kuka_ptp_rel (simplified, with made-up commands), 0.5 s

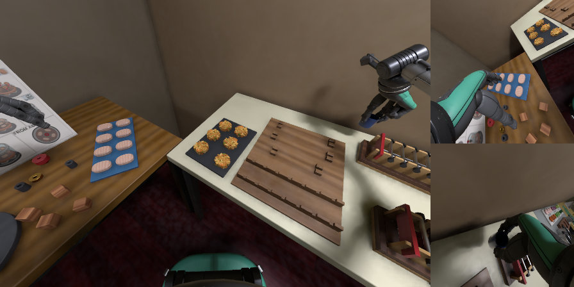R joints 76 64 -58 72 40 -98 85, 541 -582 101, 0 0 -100, 6 -100 0, 35, tips 14 22 124, 24 72 125, 7 72 125, -10 41 57, -22 41 51. L joints 70 123 -48 126 124 -60 -20, 346 394 220, 0 -1 -100, -90 43 0, 96, tips 15 12 123, 21 -106 124, 4 -106 125, -13 -107 122, -28 -104 102. Torso joints 233. Base. Camera 143 -3 423, 67 -2 -74, -3 -100 0

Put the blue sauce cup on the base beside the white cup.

R: PTP_REL {A1 -6.15, A2 18.15, A3 3.31, A4 8.58, A5 8.86, A6 5.66, A7 -4.66}
R: GRIP(20.4)
L: PTP_REL {A1 0.07, A2 0.09, A3 -0.06, A4 0.08, A5 0.04, A6 0.02, A7 -0.03}
